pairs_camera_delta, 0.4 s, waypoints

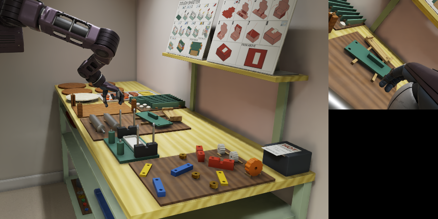R -236 -28 1451, 9 95 30, 91 -20 37, 50, tips 13 8 105, 20 71 105, 5 71 105, -8 34 56, -18 33 50. Base. Camera 486, 3 -96 -26

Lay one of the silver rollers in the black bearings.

position x=-21 y=+54 z=+52 rotation rx=+0.7 ry=+0.2 rz=-0.6 grip=+1 thumb thumb_x=+0 thumb_y=+0 thumb_z=+0 index index_x=+0 index_y=-1 index_z=+0 middle middle_x=+0 middle_y=+0 middle_z=+0 ring ring_x=+0 ring_y=-1 ring_z=+0 little little_x=+0 little_y=-1 little_z=+0 | base forward=+0 left=+0 turn_left=+0.0
